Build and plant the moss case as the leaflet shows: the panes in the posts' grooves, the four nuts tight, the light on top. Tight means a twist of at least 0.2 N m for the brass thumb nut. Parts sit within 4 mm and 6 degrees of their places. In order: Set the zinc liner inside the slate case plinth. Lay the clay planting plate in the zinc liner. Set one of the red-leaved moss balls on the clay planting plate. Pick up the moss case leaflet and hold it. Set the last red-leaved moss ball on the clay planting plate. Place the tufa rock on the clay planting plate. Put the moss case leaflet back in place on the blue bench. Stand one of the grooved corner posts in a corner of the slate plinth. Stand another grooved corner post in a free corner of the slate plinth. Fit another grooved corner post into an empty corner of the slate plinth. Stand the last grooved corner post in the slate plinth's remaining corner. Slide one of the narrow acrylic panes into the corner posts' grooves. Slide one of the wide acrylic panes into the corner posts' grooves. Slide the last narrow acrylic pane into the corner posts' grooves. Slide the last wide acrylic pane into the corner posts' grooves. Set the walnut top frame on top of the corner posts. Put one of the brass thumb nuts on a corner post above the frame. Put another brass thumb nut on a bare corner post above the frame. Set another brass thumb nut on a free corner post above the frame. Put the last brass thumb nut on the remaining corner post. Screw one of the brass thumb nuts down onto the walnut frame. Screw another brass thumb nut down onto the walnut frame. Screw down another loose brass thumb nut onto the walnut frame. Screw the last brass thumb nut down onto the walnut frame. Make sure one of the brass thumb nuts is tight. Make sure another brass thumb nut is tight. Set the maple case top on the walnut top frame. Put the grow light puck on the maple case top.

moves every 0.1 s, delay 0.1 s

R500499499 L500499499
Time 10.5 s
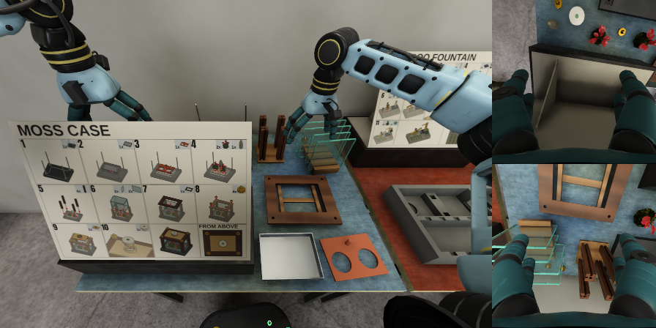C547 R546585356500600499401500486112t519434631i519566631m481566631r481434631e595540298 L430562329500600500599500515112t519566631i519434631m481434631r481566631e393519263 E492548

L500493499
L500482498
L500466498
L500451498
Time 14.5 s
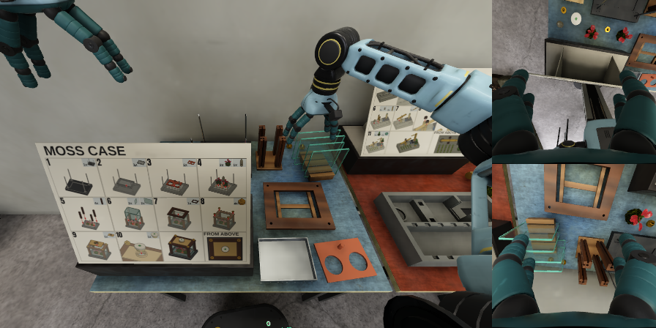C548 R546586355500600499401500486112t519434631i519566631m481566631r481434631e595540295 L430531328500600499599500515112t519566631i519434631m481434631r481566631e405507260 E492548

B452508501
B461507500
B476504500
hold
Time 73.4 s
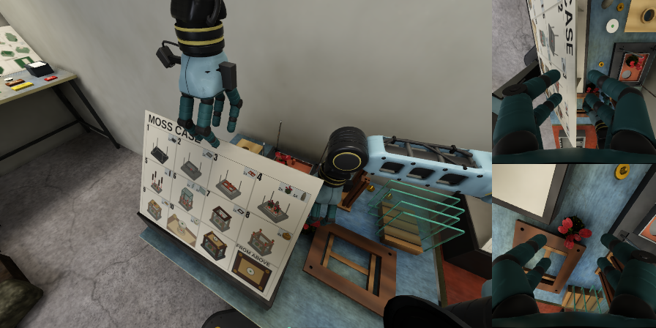C547 R547615313500600500511500599068t519458631i519542631m481542631r481458631e615555278 L484555319500600500552500586034t519525631i519475631m481475631r481525631e427500268 E492548

L499517498
L499509498
hold
hold
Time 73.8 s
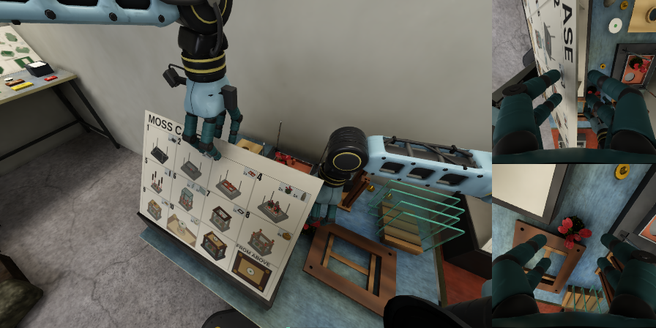C547 R547615313500600500511500599068t519458631i519542631m481542631r481458631e615555278 L484561319500600500552500586034t519525631i519475631m481475631r481525631e426502269 E492548

hold
Lt500495500i500505500m500505500r500495500
hold
Lt500495500i500505500m500505500r500495500
Lt500495500i500505500m500505500r500495500
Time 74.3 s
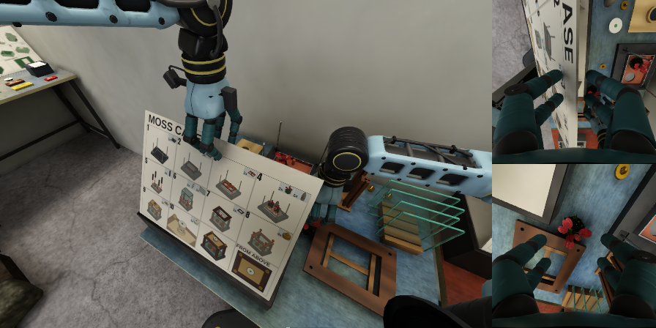C547 R547615313500600500511500599068t519458631i519542631m481542631r481458631e615555278 L484562319500600500552500586027t519521631i519478631m481478631r481522631e426502269 E492548

Lt500495500i500505500m500505500r500495500
Lt500495500i500505500m500505500r500495500
Lt500495500i500505500m500505500r500495500
Lt500495500i500503500m500505500r500495500
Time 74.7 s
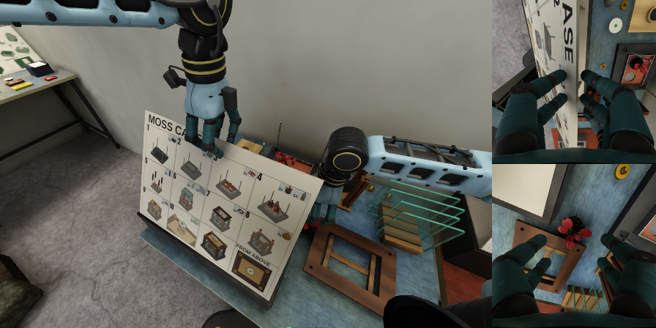C547 R547615313500600500511500599068t519458631i519542631m481542631r481458631e615555278 L484562319500600500552500586016t519515631i519483631m481483631r481516631e426502269 E492548

Lt500495500i500500499m500506500r500495500
Lt500495500i500499500m500501500r500495500
Lt500495500r500495500
Lt500495500r500495500
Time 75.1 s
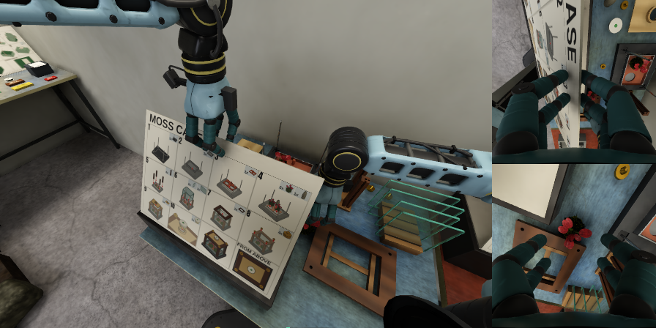C547 R547615313500600500511500599068t519458631i519542631m481542631r481458631e615555278 L484562319500600500552500586008t519509631i519485631m481487632r481510631e426502269 E492548

Lr500495500
Lt500496498i500508497m500509497r500494497
Lt500493495i500515494m500517493r500488493
Lt500489493i500519491m500522489r500483490
